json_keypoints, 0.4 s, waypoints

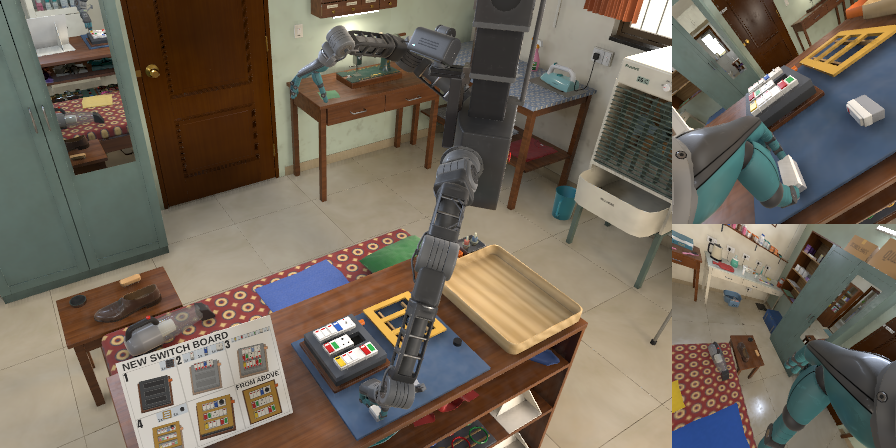R 586 39 652, 0 0 -100, 100 0 0, 96, tips 15 -12 123, 21 106 124, 4 106 125, -13 107 122. L 129 723 44, -1 1 -100, -76 65 1, 25, tips 15 -18 124, 15 -72 125, 6 -44 72, -10 -40 64. Base. Camera -79 1680 1380, 27 -77 -58, -94 -33 0
{"right": {"points": [586.3, 38.8, 772.2, 528.3, 38.8, 652.2, 644.3, 38.9, 652.2], "thumb": [15.0, -12.0, 123.1], "index": [21.1, 105.6, 124.2], "middle": [4.0, 106.3, 125.3], "ring": [-12.5, 106.7, 121.6]}, "left": {"points": [130.1, 722.4, 163.8, 112.1, 737.7, 44.1, 146.4, 708.6, 43.6], "thumb": [15.0, -17.9, 124.1], "index": [15.5, -72.5, 125.0], "middle": [6.3, -43.5, 71.6], "ring": [-9.8, -40.5, 63.7]}, "base": [0.0, 0.0, 0.000]}

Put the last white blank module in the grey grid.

{"right": {"points": [586.3, 38.8, 772.6, 528.3, 38.9, 652.6, 644.3, 38.9, 652.6]}, "left": {"points": [140.0, 708.8, 199.8, 127.4, 719.4, 79.9, 150.8, 699.6, 79.7], "thumb": [16.0, -38.9, 120.1], "index": [17.7, -52.5, 120.2], "middle": [6.3, -43.6, 66.8], "ring": [-9.8, -40.5, 58.9]}}
